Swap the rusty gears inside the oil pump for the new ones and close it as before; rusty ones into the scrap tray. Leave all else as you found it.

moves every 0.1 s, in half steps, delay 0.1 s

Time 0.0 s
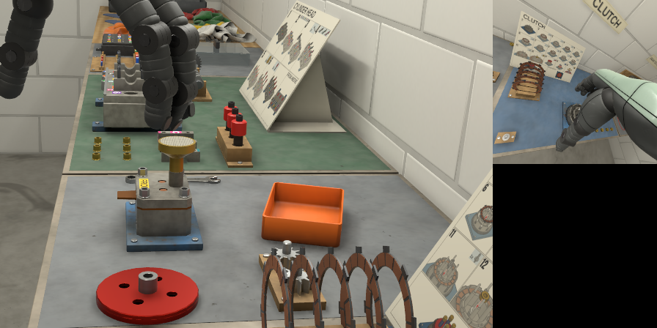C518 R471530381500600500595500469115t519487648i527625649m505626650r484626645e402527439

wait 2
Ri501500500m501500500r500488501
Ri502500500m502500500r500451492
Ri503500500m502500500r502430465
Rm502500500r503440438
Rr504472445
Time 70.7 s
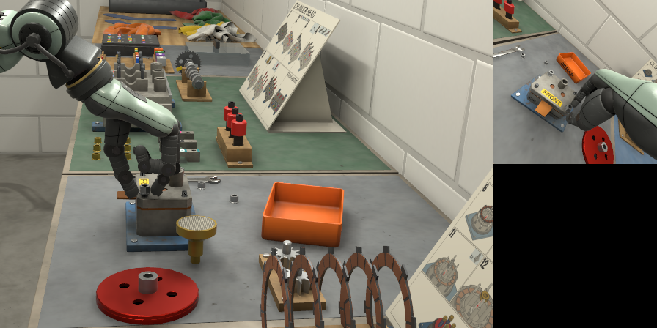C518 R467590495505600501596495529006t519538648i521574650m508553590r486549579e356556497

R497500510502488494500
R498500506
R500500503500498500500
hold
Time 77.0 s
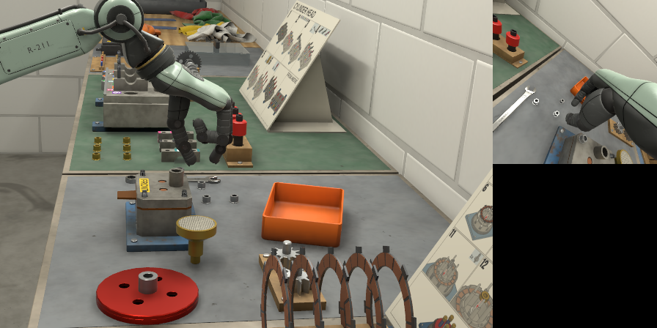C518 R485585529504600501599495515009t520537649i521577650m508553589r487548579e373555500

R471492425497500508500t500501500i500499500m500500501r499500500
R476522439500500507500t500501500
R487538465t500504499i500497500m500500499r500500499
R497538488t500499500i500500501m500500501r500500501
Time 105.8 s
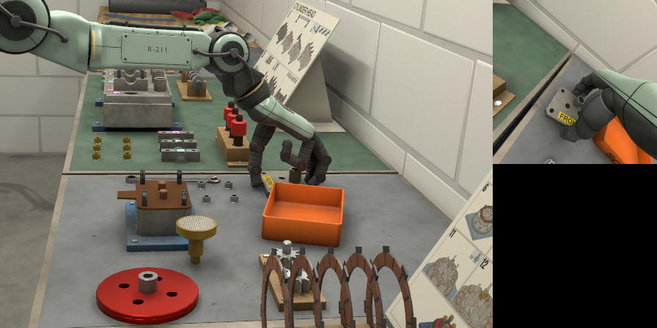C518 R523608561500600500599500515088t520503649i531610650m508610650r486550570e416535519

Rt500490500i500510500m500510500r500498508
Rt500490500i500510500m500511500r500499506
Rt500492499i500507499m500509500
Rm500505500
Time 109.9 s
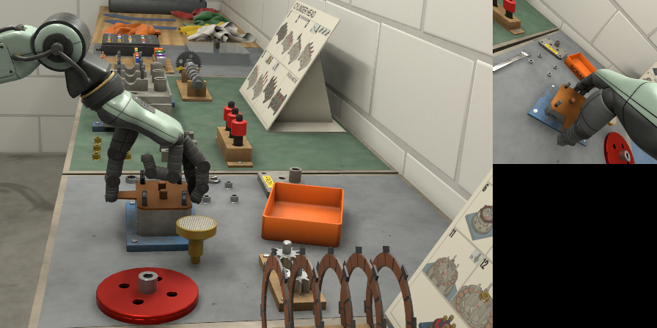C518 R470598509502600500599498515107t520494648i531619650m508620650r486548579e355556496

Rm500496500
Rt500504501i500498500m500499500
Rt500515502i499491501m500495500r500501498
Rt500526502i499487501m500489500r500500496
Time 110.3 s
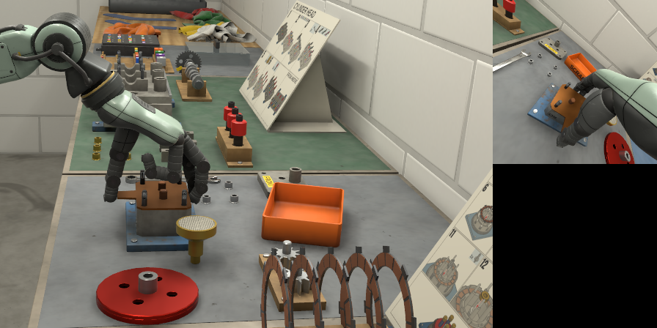C518 R470597509502600500599498515105t520494649i531618650m508619650r486548579e355556496

Rt500529502i499486502m499486500
Ri499485502m499485500r500500496
Rt501527501r500500497
Rm500485500r500500497
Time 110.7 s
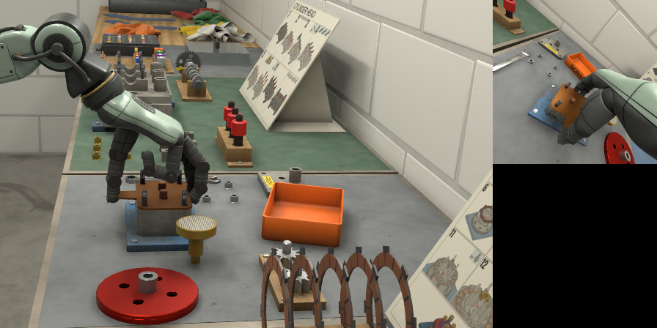C518 R469598509502600500599498515102t519496649i530618650m508618650r486548574e355556496

R500498500r500501497
R500488500
R500474500r500501497
R500460500
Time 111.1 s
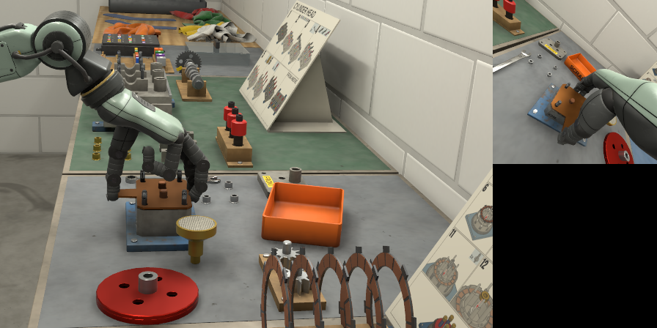C518 R469595509502600500599498515102t520496649i530618650m508618650r486549571e355556496

R500454500r500501497
R500446500
R502442501500500500500
R511440518r500502499
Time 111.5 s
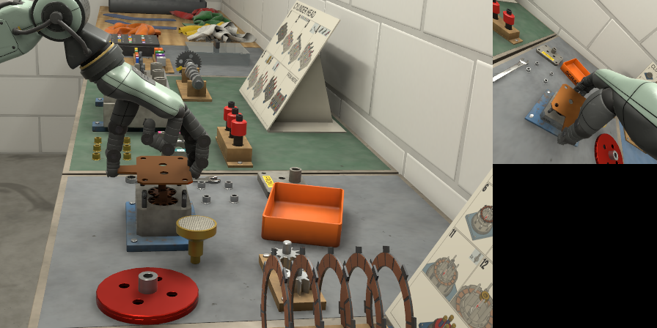C518 R470584509502600500599498515102t520496649i530618650m508618650r486550568e358556496

R523444542
R535472567
R544506584
R548526592
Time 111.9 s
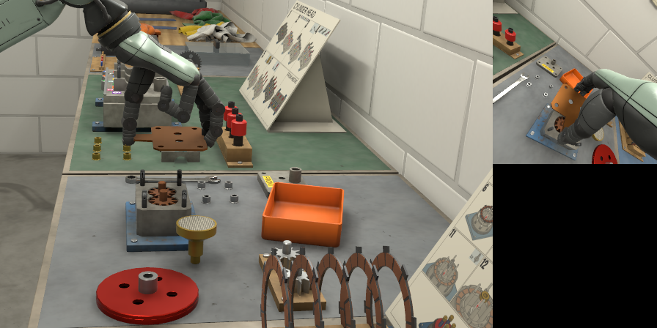C518 R477578522502600500599498515102t520496649i530618650m508618650r486552567e369555498

R550528593
R548528592
R548532589
R537554568
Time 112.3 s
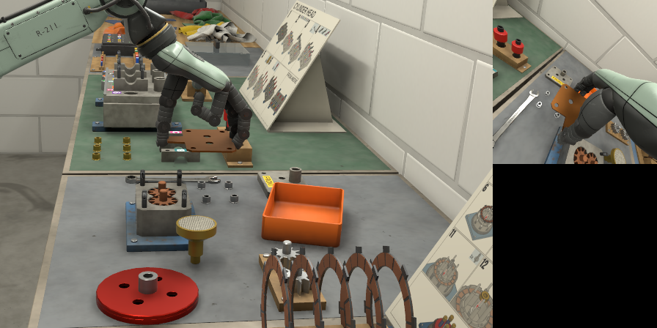C518 R488585542501600500599499515102t520496649i530618650m508618650r486552567e381553504

R523578542
R510586520
R502580504
R497562498
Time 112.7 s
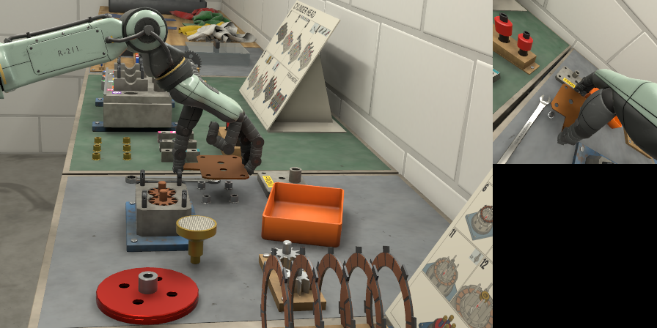C518 R491602549501600500599499515102t520496649i530618650m508618650r486552567e382553506

R498540496
R500518497
hold
R498500499
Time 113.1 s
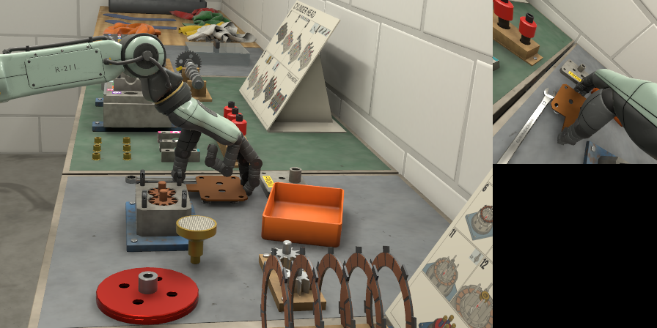C518 R491608548502600500599498515102t520496649i530618650m508618650r486552567e381553506

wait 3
Rt500520502i500489502m500489500
Rt500507501i500496501m500496500
Rt500499500i500501500m500501500
hold
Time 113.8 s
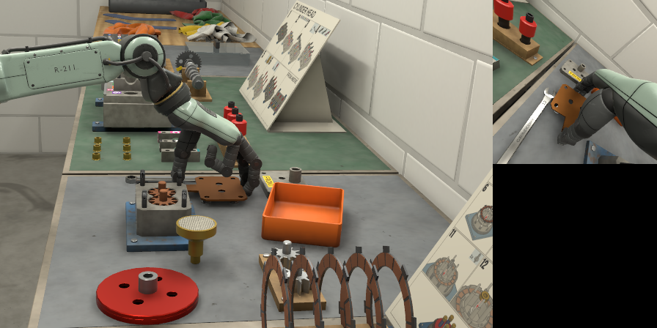C518 R491608548502600500599498515107t520494649i531619650m508619650r486552567e381553506

Ri500501500m500501500
Rt500500501i500501500m500501500
Rt500498500i500502500m500503500
Rt500495499i500505499m500505500r500498503
Rt500494498r500497507
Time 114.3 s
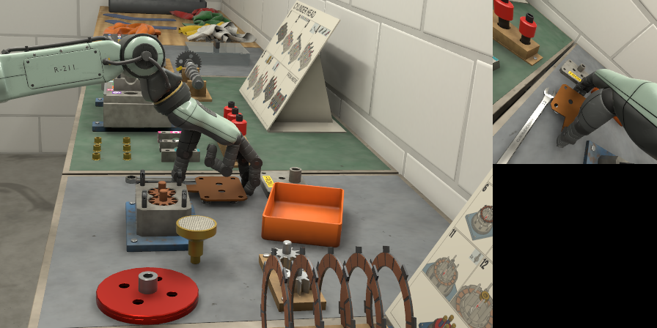C518 R491608548502600500599498515112t520492649i531622650m508622650r486552568e381553506

Rt500496499i500502500r500497508
Rr500498508
Rr500499506
hold
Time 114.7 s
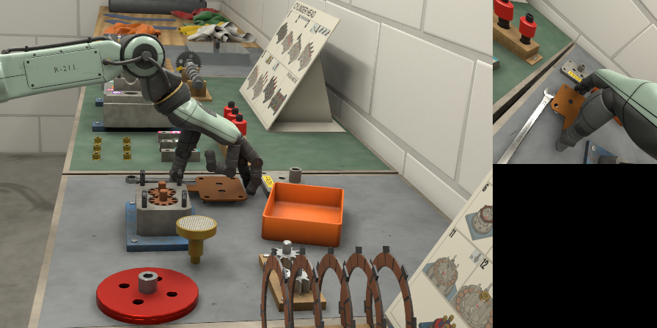C518 R491608548502600500599498515115t520487648i531624649m508625650r486548578e381553506

hold
R500496500
R500478500
R500454500
